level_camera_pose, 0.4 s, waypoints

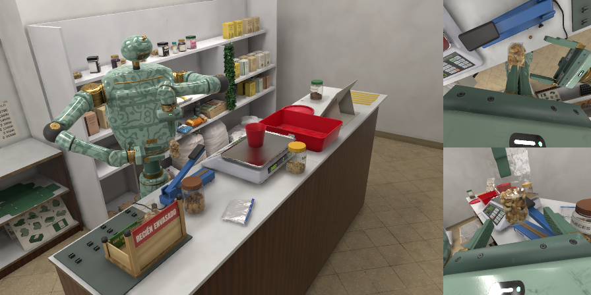R -331 734 1472, 96 4 29, 29 -1 -96, 100. L -270 653 1498, -1 100 0, -96 -1 -30, 2. Base. Camera 942, -2 44 90, 100 5 0
R417683618596504529529499404100 L433663624499600500404499470002 B500500500

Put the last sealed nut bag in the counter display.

R417684618596504529529499404100 L432663624500600500404499470000 B519467500
